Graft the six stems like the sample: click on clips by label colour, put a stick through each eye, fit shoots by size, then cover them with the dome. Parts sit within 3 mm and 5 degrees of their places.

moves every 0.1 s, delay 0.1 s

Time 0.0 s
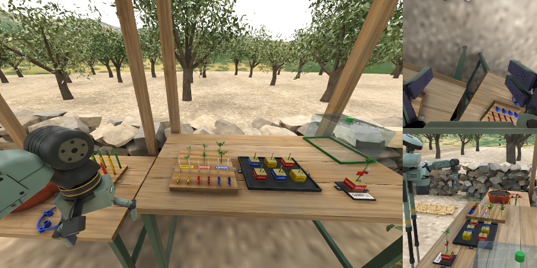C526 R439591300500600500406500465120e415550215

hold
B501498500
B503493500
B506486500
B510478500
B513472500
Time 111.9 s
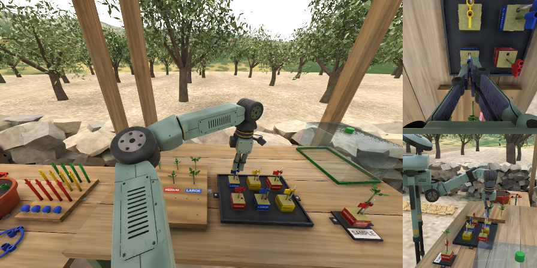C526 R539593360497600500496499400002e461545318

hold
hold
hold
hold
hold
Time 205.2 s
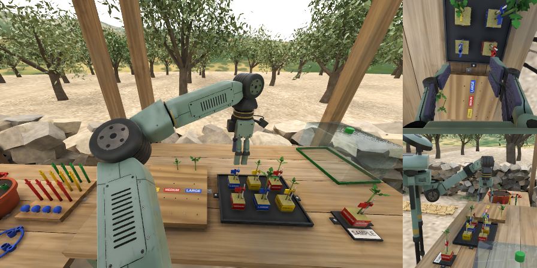C526 R533573355501600499506499400068e458538312

R470513520500481501500
R470513521500481500500
R470513520501482500500
R469513520501482500500
R469513521500481500500
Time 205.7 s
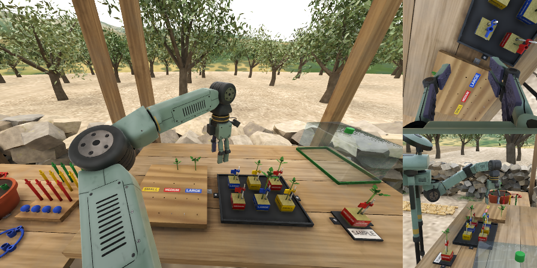C526 R516581366500600500540500408068e450540309

R469514521500481500500
R470513520500482501500
R470512520500482501500
R471513519501482500500
R474512517501484500500
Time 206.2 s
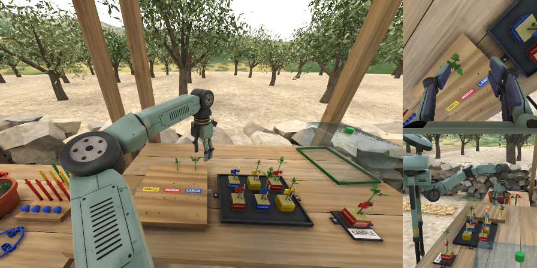C526 R499588377500600499569499428068e445543308

R479509514500487500500
R490504508500493500500
R497501502
hold
hold
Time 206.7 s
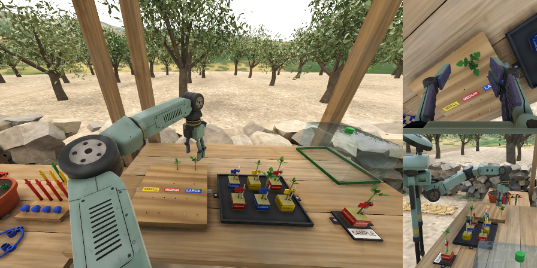C526 R492591382501600499579499439068e443545307

hold
R500505501
R500511501
R500514501
R499514500
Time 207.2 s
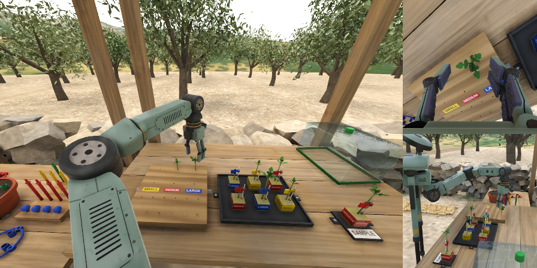C526 R492594382500600500579499439068e443546308

R500511500
R500508500
R500505500
hold
hold
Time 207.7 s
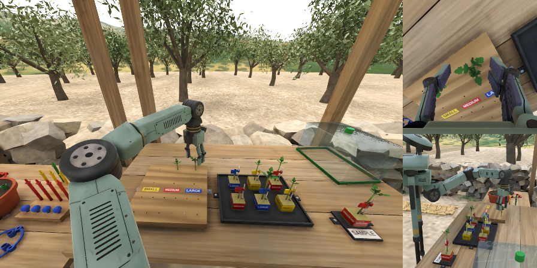C526 R492599382500600500579499439068e441548308

R500499500501500501480
hold
R500500500500500500500
hold
hold
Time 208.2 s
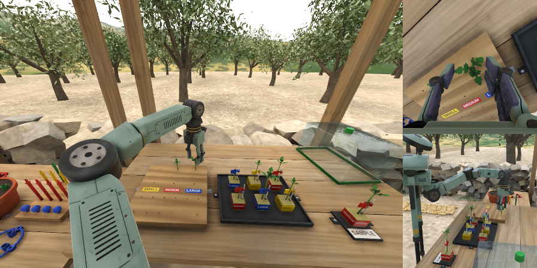C526 R492599382500600500579500439051e441548308

hold
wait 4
R500499499
R500496499
R500492500
R500489500
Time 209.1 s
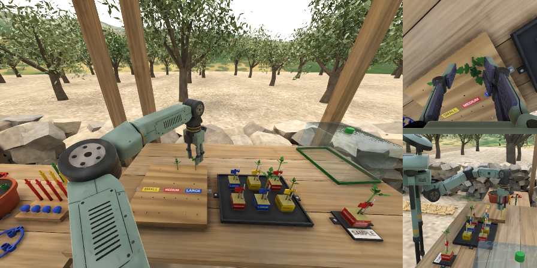C526 R492597382500600500579500439048e441548308

R500489500
R500487500
R500486501
R500490500
hold
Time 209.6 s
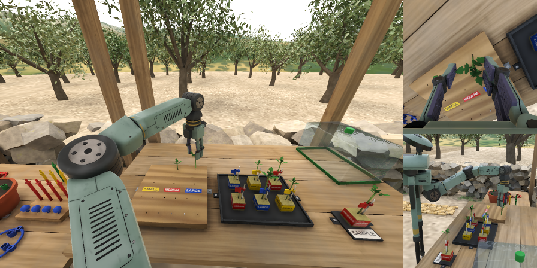C526 R492591382500600500579500439048e443545307

hold
hold
R507498498500506500500
R514496494500513500500
R518494492500516500500
R519493491500518500500
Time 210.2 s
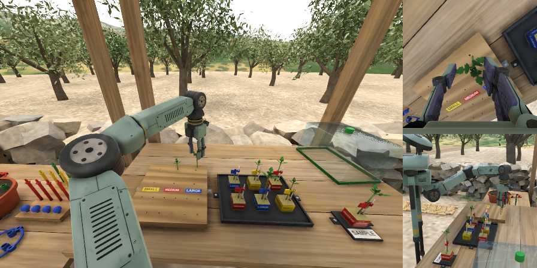C526 R495590381500600500573500432048e444545308

R520492491500519500500
R520493491500519500500
R520493491500518500500
R520493492500518500500
R520493492500518500500
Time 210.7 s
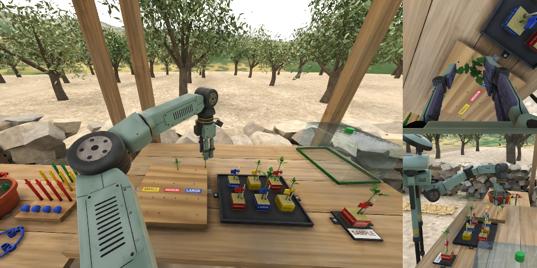C526 R506586376500600501546501411048e447544309

R520493491500518500500
R520493490500519500500
R520493491500519500500
R520493491499518500500
R520493491499518500500
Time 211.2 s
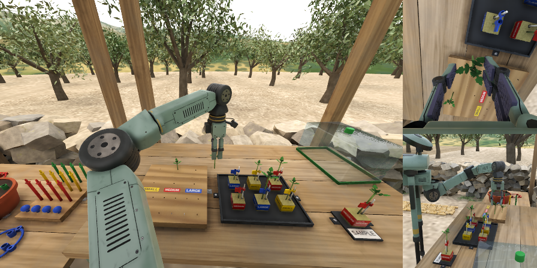C526 R516582371500600501512501401048e451543312

R520493492500518500500
R520492491500519500500
R519493491500518500500
R520493491500518500500
R520493491500519500500
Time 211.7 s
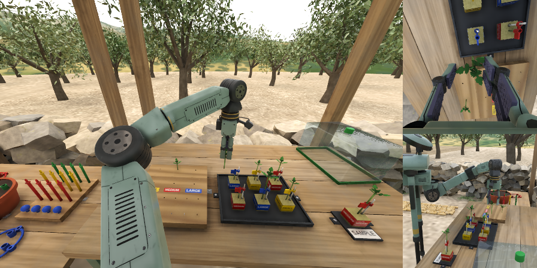C526 R527578366500600501477501403048e457543315

R520493491500518500500
R518494492500516500500
R515494494500514499500
R508497497500508499500
hold
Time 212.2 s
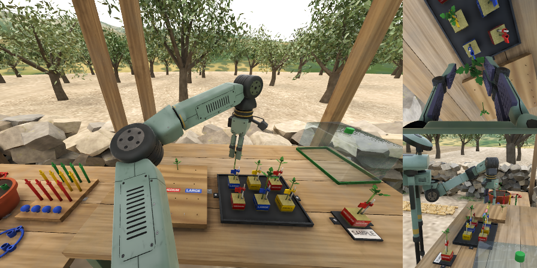C526 R537574362500600501448501415048e463543318

R500500500
hold
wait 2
R500503500
R500506500499500501500
R500507500
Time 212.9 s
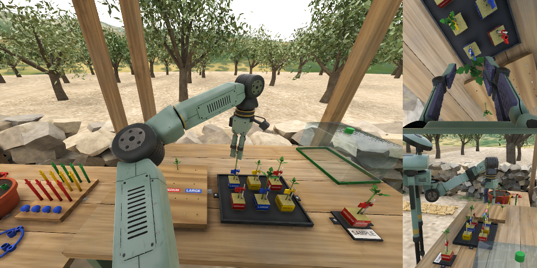C526 R538574361501600501446501416048e464543318

R500507500
R500507500
R500506500
R500504500
hold
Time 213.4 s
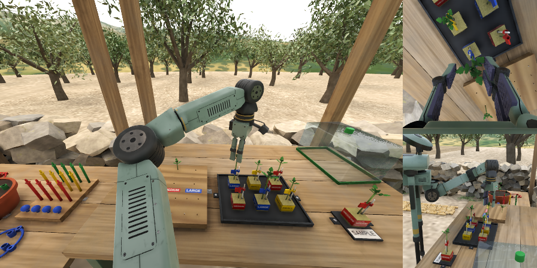C526 R538578361500600500446500416048e463545319

hold
hold
R500500500500500500503
hold
hold
hold
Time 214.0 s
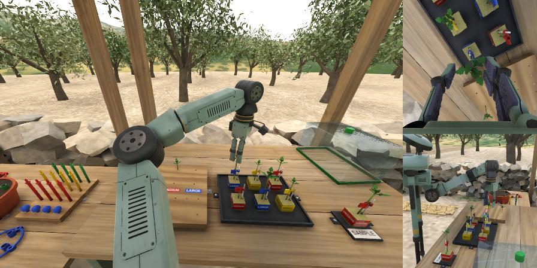C526 R538578361500600500446500416051e463545319

hold
hold
R500500500500500500512
hold
hold
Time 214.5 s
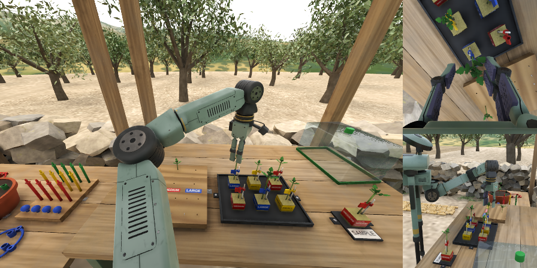C526 R538578361500600500446500416051e463545319

hold
hold
hold
hold
hold
